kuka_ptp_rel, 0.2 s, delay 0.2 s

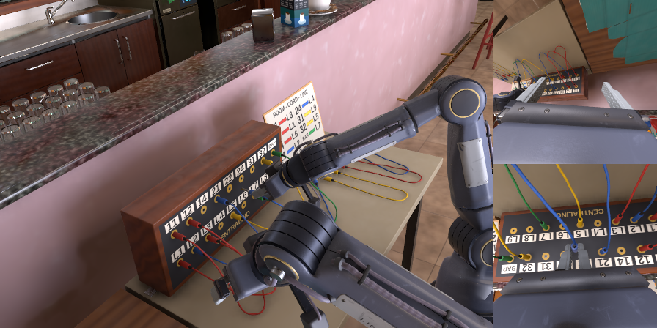R joints -38 24 -7 100 -68 37 73, 569 -52 171, 77 -1 -64, 1 100 0, 11. L joints -21 -28 -17 91 -10 84 -32, 312 331 326, 53 -28 -80, 47 88 0, 110. Torso joints 323. Base. Camera 3 719 832, 53 -68 -51, -81 -57 -8

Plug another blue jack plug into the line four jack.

R: PTP_REL {A1 -1.33, A2 4.54, A3 -1.52, A4 -0.52, A5 -3.88, A6 -1.56, A7 6.27}
R: GRIP(0.0)
